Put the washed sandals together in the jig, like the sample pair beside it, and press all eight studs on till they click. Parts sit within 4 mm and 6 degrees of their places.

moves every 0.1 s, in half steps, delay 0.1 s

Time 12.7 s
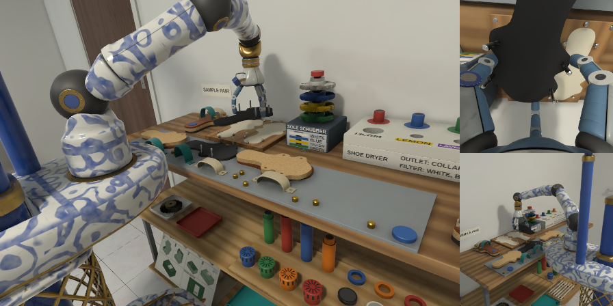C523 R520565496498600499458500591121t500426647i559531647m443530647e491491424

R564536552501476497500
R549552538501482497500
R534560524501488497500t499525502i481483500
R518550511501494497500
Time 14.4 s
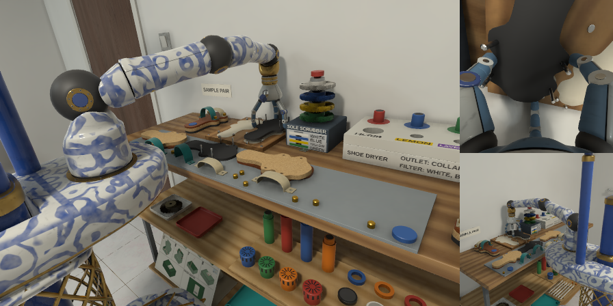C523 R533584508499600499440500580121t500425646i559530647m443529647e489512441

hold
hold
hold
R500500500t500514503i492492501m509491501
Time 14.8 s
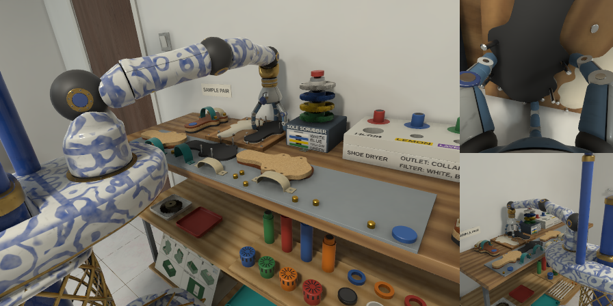C523 R533585508499600499441500580121t500425646i559530647m443529647e489512441

R500500500500498500500t500501500i500500501m500500501
Rt500499500i501500500m499500500
Rt500499500i501500500m499500500
Rt500498500i502500500m498500500
Rt500498500m498501500
Rt500496500i506504500m492506500
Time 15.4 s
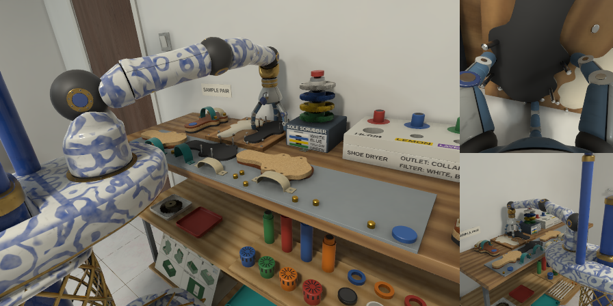C523 R533585508499600500440500580128t500421646i562532647m440531648e489512441

Rt500500501i504505500m494506500
Rt500502500i502505499m496505499
Rt500504500
Rm500502499
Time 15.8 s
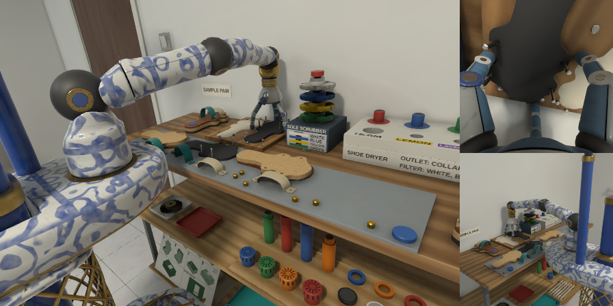C523 R533585508499600499440500580136t500423646i566537647m434537647e489512441

hold
Rt500501501i500501500
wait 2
R500484500
R499468498500502500500
R494448494500512500500
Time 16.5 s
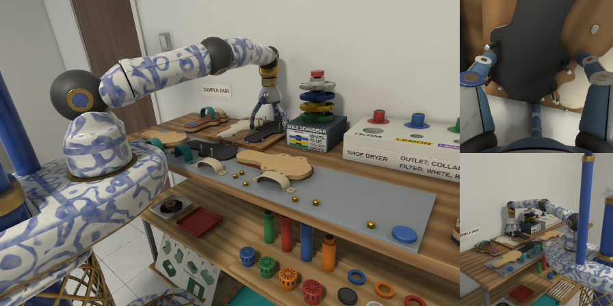C523 R533583508499600499440500580136t500424647i566538646m434538646e489510441

R488438489500524500500
R482446483500538500500
R475464477501550502500
R474480473501554502500
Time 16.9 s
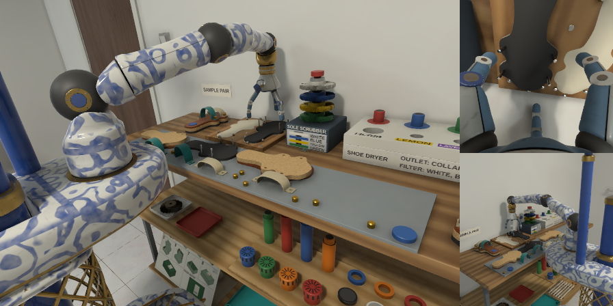C523 R530572505499600500460500592136t500424647i566538646m434538646e491500433

R472492474501556502500e502458463
R469498472501556502500
R469498471500556500500
R467498467500556500500
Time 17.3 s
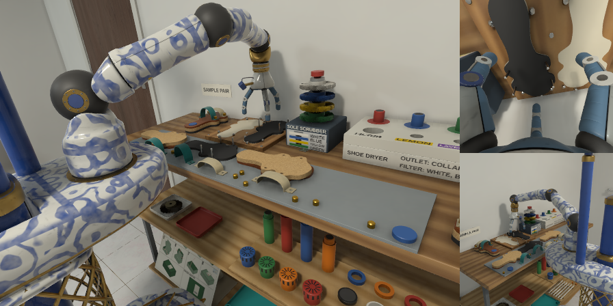C523 R524570500500600500496500600136t500424647i566538646m434538646e491493427

R464500464501556502500
R459500461501556502500
R457498460499556503500
R453498457499556503500
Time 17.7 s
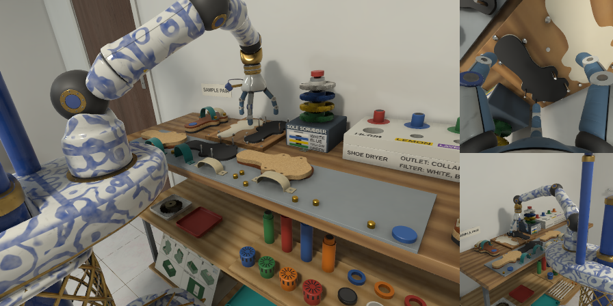C523 R515570490501600500544499590136t500424647i566538646m434538646e488481416

R452500453499554503500
R446500449501554502500
R443498445501556502500e461440471
R440498442499556503500
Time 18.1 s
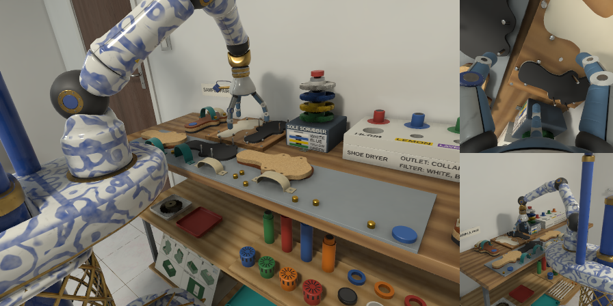C523 R504570480501600501577499564136t500424647i566538646m434538646e482469409

R437500441499556503500
R437502441499554503500
R440504442499552503500
R446510449499548503500
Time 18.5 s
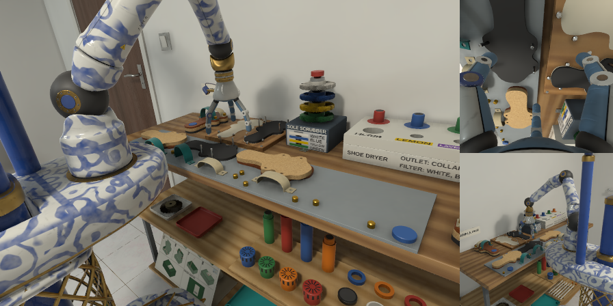C523 R490570466500600500597500526136t500424647i566538646m434538646e470457404

R453514457499540503500
R469520471498528501500
R483522482498516501500e507504496
R494514494
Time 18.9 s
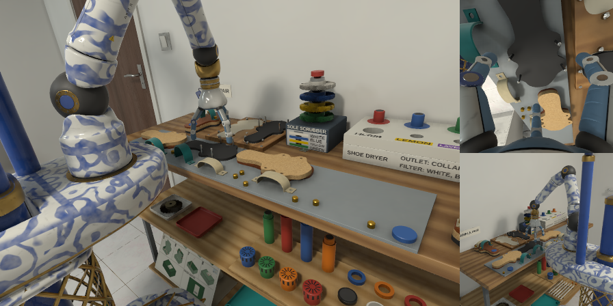C523 R481574458500600499600500499136t500424647i566538646m434538646e467454403

hold
hold
hold
R499514498
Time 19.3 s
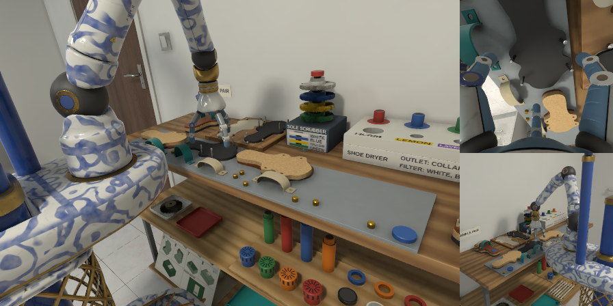C523 R481575458500600499600500498136t500424647i566538646m434538646e467454403

R497532499e525520506
R498544501e538532506
R498548501e541536507
R497540499500500500500e532530506
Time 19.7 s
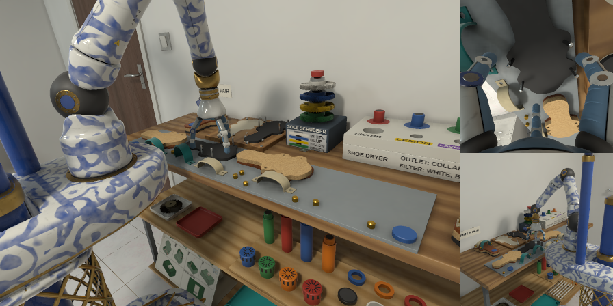C523 R481583457500600499600500498136t500424647i566538646m434538646e475461405

R499528498e523522505
R500514500
hold
hold
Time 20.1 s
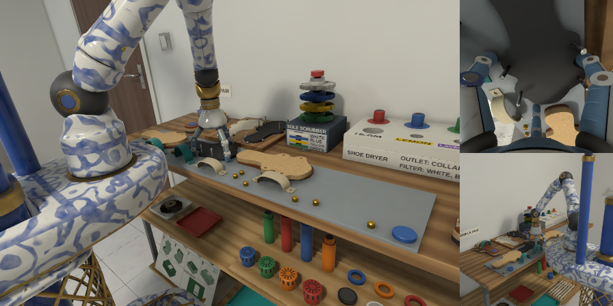C523 R480588457500600499600500498136t500424647i566538646m434538646e478463405

Rt500505499i495497500m505497500
Rt500510499
Rt500510500m505497500
Rt500503501i494496501m506497501
Rt500498501i498498501m503498501
Rt500505502i488492502m512493502
Rt500515503i477487503m522487503
Rt500522502i469482501m531482501
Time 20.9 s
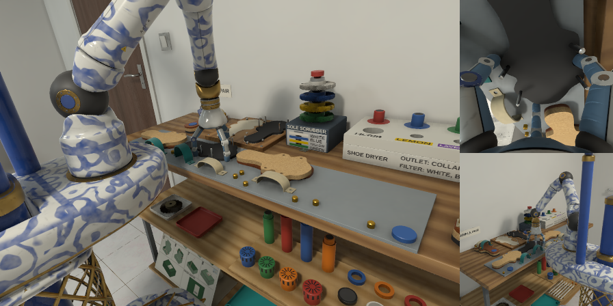C523 R481588457500600499600500498123t500430647i561535646m440534647e477463405

hold
Rm529484500
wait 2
R500492500
R501478502500496500500
R498462511500486500500
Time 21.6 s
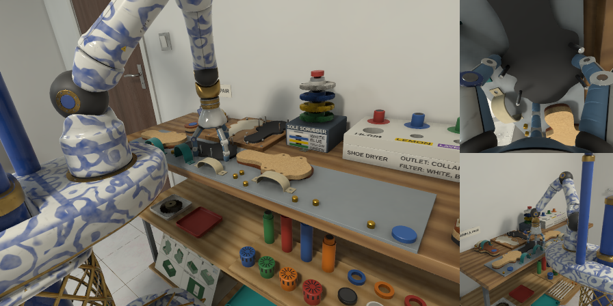C523 R480586457500600499600500499121t500431648i560534647m441534647e477462404

R493456523500472500500
R491466535500460500500
R490480544500450500500
R490490552500446500500
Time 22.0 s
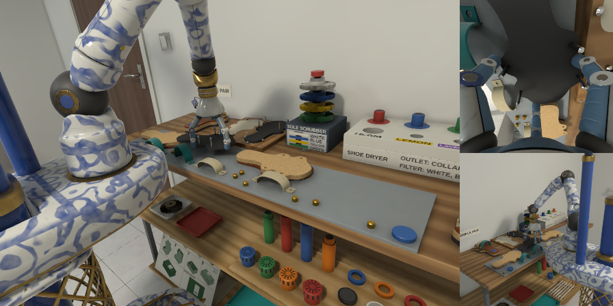C523 R479579463500600498597500523121t500431648i560534647m441534647e477462404

R495496554503444501500
R508498561503444501500
R521498569500446500500
R535498579500446500500
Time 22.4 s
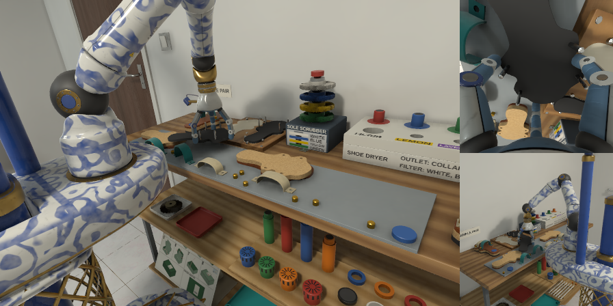C523 R480578476500600499579501562121t500431648i560534647m441534647e483471411

R546498584502448499500
R554498583502452499500
R560498583502456499500
R564498582502460499500
